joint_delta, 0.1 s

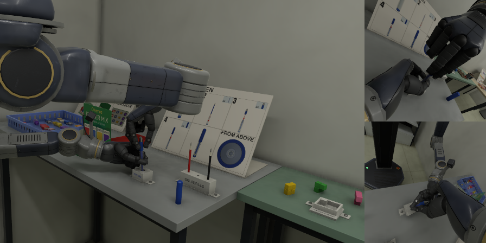R joints 5 85 -83 46 113 -93 -92, 519 4 973, 5 -6 -100, -69 72 -8, 7, tips 15 33 124, 24 54 127, 7 56 126, -10 40 66, -21 39 60. L joints 61 22 -86 90 79 -24 22, 522 -11 918, 10 -96 -26, -99 -11 0, 0, tips 18 -44 121, 18 -49 122, 7 -45 62, -10 -43 55, -22 -42 51. Torso joints 591. Base. Camera -91 -660 1248, 75 63 -22, 65 -75 8

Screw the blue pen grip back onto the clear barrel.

R584492491635480635707493t502515495i498494496m499490497r500500497l500500498 L521500498499514492484500t503471483i506527482m500500500r500500500l501501500 B500500500
